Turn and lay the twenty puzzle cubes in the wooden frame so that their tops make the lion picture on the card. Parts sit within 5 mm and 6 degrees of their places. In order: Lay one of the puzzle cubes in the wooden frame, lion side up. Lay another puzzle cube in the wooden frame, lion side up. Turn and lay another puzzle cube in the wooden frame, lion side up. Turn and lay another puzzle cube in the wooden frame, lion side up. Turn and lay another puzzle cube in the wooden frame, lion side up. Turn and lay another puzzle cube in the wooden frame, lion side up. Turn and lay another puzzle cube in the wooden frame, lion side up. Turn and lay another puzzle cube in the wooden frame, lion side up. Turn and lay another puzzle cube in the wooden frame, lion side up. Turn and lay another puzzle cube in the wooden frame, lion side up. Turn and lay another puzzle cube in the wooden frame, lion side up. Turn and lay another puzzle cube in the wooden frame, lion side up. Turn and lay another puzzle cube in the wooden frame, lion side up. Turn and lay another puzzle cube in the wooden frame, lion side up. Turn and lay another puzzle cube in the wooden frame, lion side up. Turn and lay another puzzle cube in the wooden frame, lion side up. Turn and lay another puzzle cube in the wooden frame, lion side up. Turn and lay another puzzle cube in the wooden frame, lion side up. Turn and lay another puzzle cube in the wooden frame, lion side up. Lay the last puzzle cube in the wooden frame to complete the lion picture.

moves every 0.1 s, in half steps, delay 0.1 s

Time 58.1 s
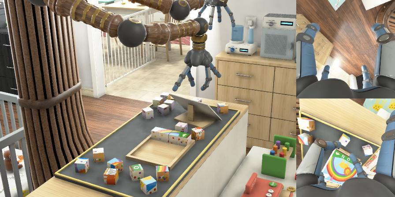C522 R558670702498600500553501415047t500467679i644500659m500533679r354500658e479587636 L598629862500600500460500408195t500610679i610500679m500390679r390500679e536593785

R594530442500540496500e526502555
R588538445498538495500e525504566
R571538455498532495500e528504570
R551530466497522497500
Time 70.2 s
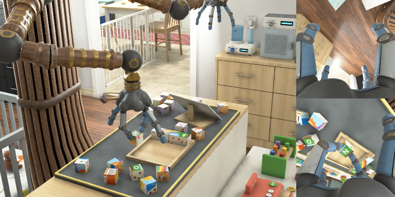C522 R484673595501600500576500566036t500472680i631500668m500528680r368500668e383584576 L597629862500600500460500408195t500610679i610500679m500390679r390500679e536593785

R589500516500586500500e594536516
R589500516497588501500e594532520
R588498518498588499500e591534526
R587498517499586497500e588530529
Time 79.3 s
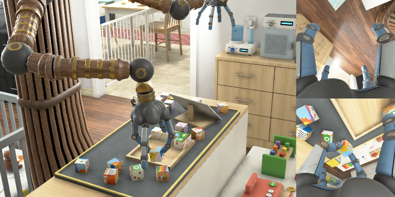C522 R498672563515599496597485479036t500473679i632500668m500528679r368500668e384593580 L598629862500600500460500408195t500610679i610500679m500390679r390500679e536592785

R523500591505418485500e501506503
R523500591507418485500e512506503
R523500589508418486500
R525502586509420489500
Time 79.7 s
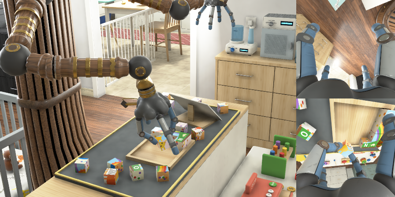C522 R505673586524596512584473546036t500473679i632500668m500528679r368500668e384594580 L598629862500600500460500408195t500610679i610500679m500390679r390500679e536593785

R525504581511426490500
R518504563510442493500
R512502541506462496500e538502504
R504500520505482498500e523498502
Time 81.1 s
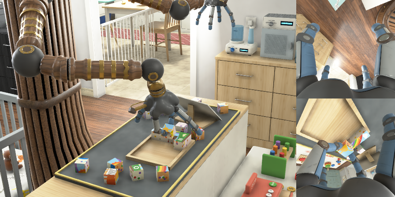C522 R510675604518593531546464581036t500473679i632500668m500528679r368500668e392597582 L598629862500600500460500408195t500610679i610500679m500390679r390500679e536593785

R497536501
R504534500
R509528500
R506516501
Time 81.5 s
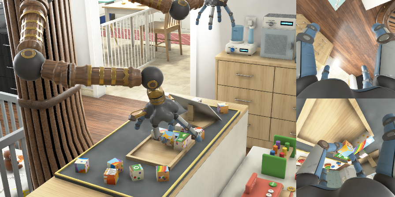C522 R510682604519593531546464581036t500473679i632500668m500528679r368500668e393600583 L598629862500600500460500408195t500610679i610500679m500390679r390500679e536593785

R502506501t500504498m500496498
R498502499t500501499m500498499
R498500499t500499500m500501500
R500498500t500498500m500501500
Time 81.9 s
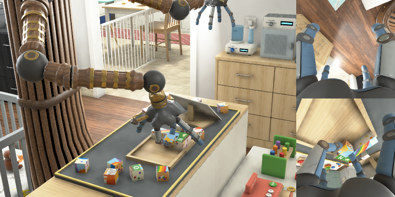C522 R511685604519593531546464581037t500473679i632500668m500529680r368500668e395601584 L598629862500600500460500408195t500610679i610500679m500390679r390500679e536593785

R500498504t500498500m500502500
R502498510t500497500m500502500
R505498513t500495500i502500498m500505500r498500498e518494499
R507498514t500496500i508500495m500503500r492500494
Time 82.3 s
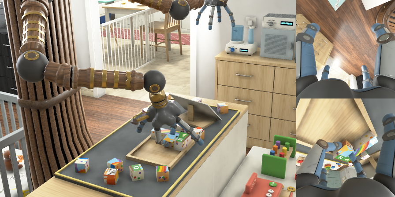C522 R512685605519593531546464581042t500469679i632500668m500531680r368500668e396601584 L598629862500600500460500408195t500610679i610500679m500390679r390500679e536592785

R507498514i509500493m500502499r489500492
R503498512t500500499i509500494
R501498507i506500495r494500495
Ri505500496r496500497
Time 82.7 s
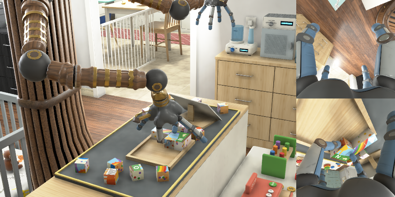C522 R514685607519593531546464581048t500466679i643500660m500533679r358500661e397601584 L598629862500600500460500408195t500610679i610500679m500390679r390500679e536592785

R499498502
Ri504500497
hold
R497494501i502500498
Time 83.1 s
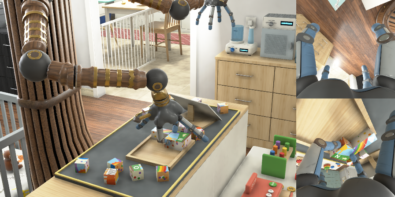C522 R514685608519593531546464581048t500466679i645500659m500533679r354500658e397601584 L598629862500600500460500408195t500610679i610500679m500390679r390500679e536592785

R497476501
R501454503
R510438516497496501500
R526430536497490503500e550456487
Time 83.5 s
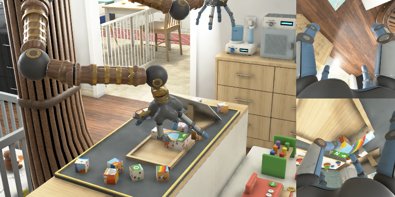C522 R514678608519593530546464581048t500466678i646500657m500533679r354500658e398597583 L598629862500600500460500408195t500610679i610500679m500390679r390500679e536592785

R549424562494484504500
R570422584490478507500
R579434597489476506500
R581450598489476504500e634454534
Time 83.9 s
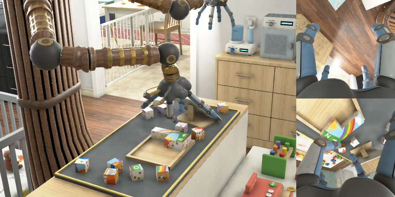C522 R527662623512596527535471589048t500466678i646500657m500533679r354500658e419586583 L598629862500600500460500408195t500610679i610500679m500390679r390500679e536593785

R579472597488474503500e633462547
R578490599488474503500e630472561
R578498601488476501500e625484574
R579500597488476501500e618484584
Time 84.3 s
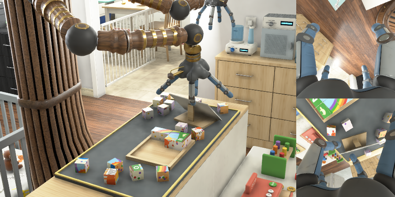C522 R544658644503598520518480596048t500466678i646500657m500534679r354500658e447579595 L598629862500600500460500408195t500610679i610500679m500390679r390500679e536593785

R577514596487476499500e614488593
R577528598487476499500e606496605
R574546595487476499500e599506617
R573560592488476497500e589514628
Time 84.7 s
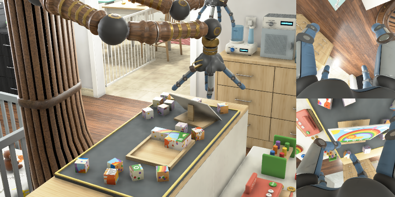C522 R562662665499599511500489599048t500466678i646500657m500534679r354500658e471577618 L598629862500600500460500408195t500610679i610500679m500390679r390500679e536593785

R569566586489478495500e577518631
R563564579487480494500
R552554565489484495500
R538542548494488495500
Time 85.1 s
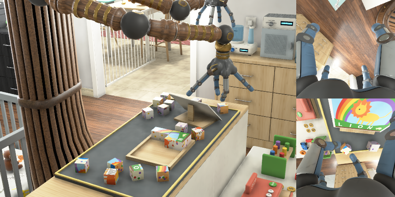C522 R576675682498600504485496599048t500466678i646500657m500534679r354500658e483580639 L598629862500600500460500408195t500610679i610500679m500390679r390500679e536593785

R520526524495492496500
hold
hold
hold
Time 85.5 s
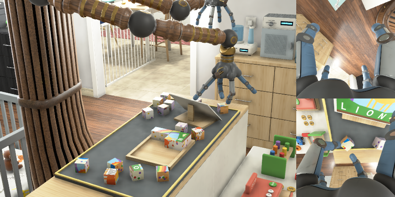C522 R582681689499600500478500598048t500466678i646500657m500534679r354500658e487583653 L598629862500600500460500408195t500610679i610500679m500390679r390500679e536593784

hold
R497498501
R497498501
hold
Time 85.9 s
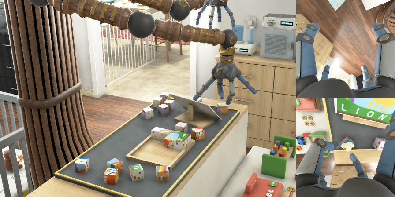C522 R582681689499600500479500598048t500466678i646500657m500534679r354500658e487583653 L598629862500600500460500408195t500610679i610500679m500390679r390500679e536593785

hold
hold
hold
hold
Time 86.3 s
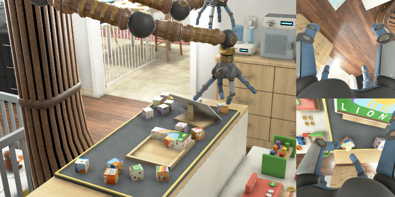C522 R582681689499600500479500598048t500466678i646500657m500534679r354500658e487583653 L598629862500600500460500408195t500610679i610500679m500390679r390500679e536593785

R495498498
hold
hold
R494500499
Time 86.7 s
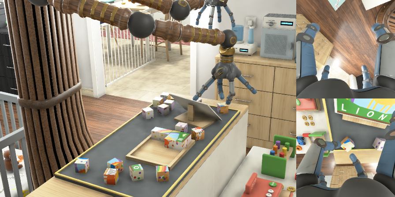C522 R582681688499600500479500598048t500466678i646500657m500534679r354500658e487583652 L598629862500600500460500408195t500610679i610500679m500390679r390500679e536593785

R494512499501500498500
R496526498
R496528498
R496522500t500502500m500497500
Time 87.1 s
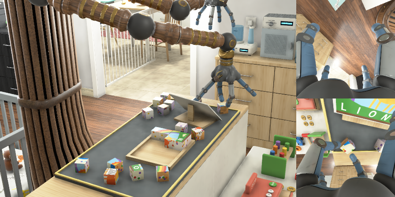C522 R582686689500600500478500598048t500466678i646500657m500534679r354500658e487586654 L598629862500600500460500408195t500610679i610500679m500390679r390500679e536593785

R496514500t500508500m500492500
Rt500511500m500489500
R496498498t500501500i499500501m500497499
Rt500501498i494500505m500496497r503500503
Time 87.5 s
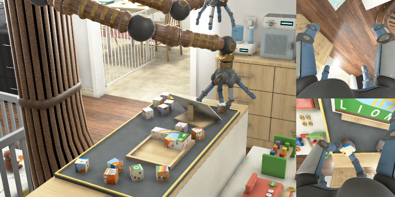C522 R582688689500600500479500598037t500472680i646500657m500529680r354500658e487587655 L598629862500600500460500408195t500610679i610500679m500390679r390500679e536593785

Rt500501498i493500506r505500504
Rt500506498i492500506m500494498r506500505
R496492498t500506499i493500505r504500503
R495474498i494500505
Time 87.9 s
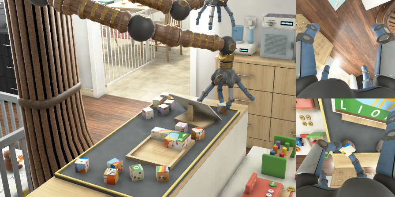C522 R582688689500600500479500598036t500472679i637500665m500528679r363500666e486587655 L598629862500600500460500408195t500610679i610500679m500390679r390500679e536593785

R493452497501502498500t500504499i495500504m500493498r498500499e505476485
R484428482500510500500e497464459
R469412462500520500500i499500500e487460431
R451406434502534501500e471462404
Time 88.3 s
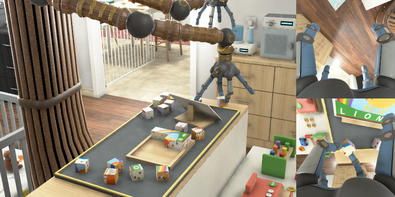C522 R580677686501600500484501599036t500472679i633500668m500528679r363500665e486582647 L598629862500600500460500408195t500610679i610500679m500390679r390500679e536593785

R435406411501544503500i499500500r501500501e453462389
R426406396503552503500e445464388
R421408392503556503500e435466392
R422420390502558505500r500500499e431474405
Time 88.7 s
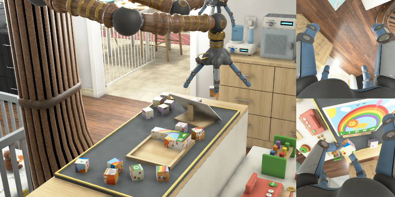C522 R564654664502600500524500597036t500472679i632500668m500528679r363500665e470571614 L598629862500600500460500408195t500610679i610500679m500390679r390500679e536593785

R421440392502556505500e427478414
R421466392500556504500
R420488390500558504500
R420498390503558503500e416514438
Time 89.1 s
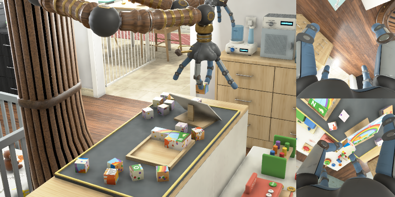C522 R547646641501600500563500578036t500472679i632500668m500528679r368500669e452569596 L598629862500600500460500408195t500610679i610500679m500390679r390500679e536593785

R420502390503556503500e412510443
R419500391501556503500e411508449
R419500391501556503500e410510455
R421512392501556503500e412514462
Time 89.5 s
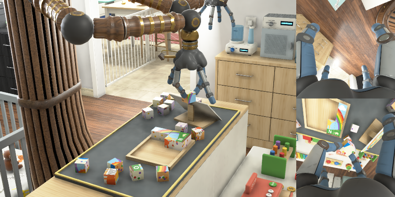C522 R530646617500600502590499544036t500472679i632500668m500528679r368500669e430570583 L598629862500600500460500408195t500610679i610500679m500390679r390500679e536592785

R423528393501556503500e415522470
R422550395502556501500e416532477
R421564392500556500500e419540485
R421570392499556502500e420544493
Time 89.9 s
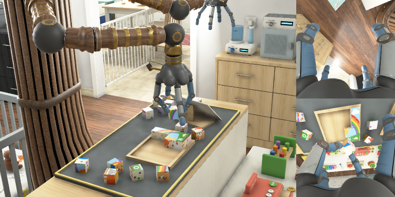C522 R513656593501600503600499502036t500472679i632500668m500528679r368500669e408577577 L598629862500600500460500408195t500610679i610500679m500390679r390500679e536593785

R422572395500556500500e428544498
R423572397500556500500e433542503
R427572404500552500500e442540507
R444572424500540500500e465540510
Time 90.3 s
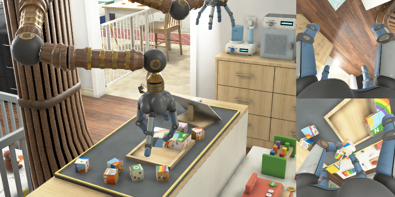C522 R496673571501600503592500461036t500472679i632500668m500528679r368500669e392586578 L597629862500600500460500408195t500610679i610500679m500390679r390500679e536592785

R463568450498526499500e483536512
R482554477497512501500
R495538498497504501500
R506518511
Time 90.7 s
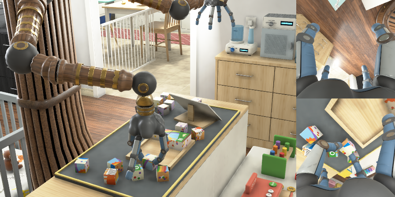C522 R491686563501600503586500449036t500472679i632500668m500528679r368500669e389593580 L598629862500600500460500408195t500610679i610500679m500390679r390500679e536592785

R510504522
R512490527
R514484528
R517484530
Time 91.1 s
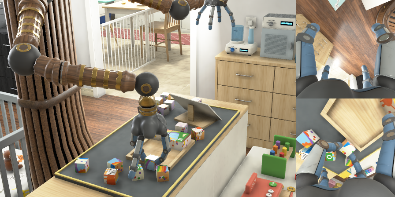C522 R494685568501600502586500449036t500472679i632500668m500528679r368500669e390594580 L598629862500600500460500408195t500610679i610500679m500390679r390500679e536592785

R518490534e522496499
R516498533
R515504531
R510508522503500499500
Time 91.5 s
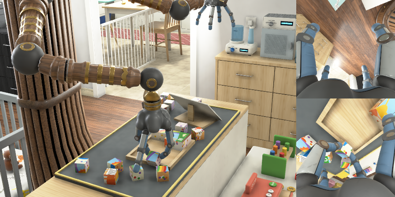C522 R498684574501600502586500450036t500472679i632500668m500528679r368500669e393593580 L598629862500600500460500408195t500610679i610500679m500390679r390500679e536593785

R504508511
R499508502501500498500
R497508501501500498500m500495498r495500496
Rt500501499m500498499r498500499
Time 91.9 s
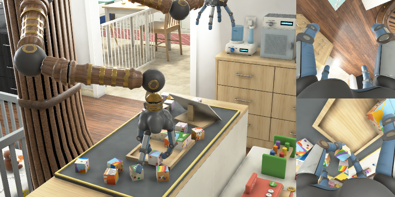C522 R499686577502600503586500450036t500472679i632500668m500528679r368500669e394595581 L598629862500600500460500408195t500610679i610500679m500390679r390500679e536593785

Rt500499500m500501500r499500500
Rt500498500m500501500
Rt500498500m500502500
Rt500497500m500502500
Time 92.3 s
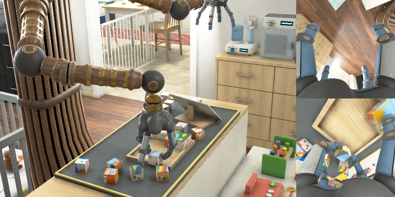C522 R499687577502600504586500449040t500470679i632500668m501530680r368500669e394596581 L598629862500600500460500408195t500610679i610500679m500390679r390500679e536593785

Rt500496500i502500499m500505500r498500498
Ri508500495m500504500r492500494
Ri510500492r493500495
Ri510500493r487500489
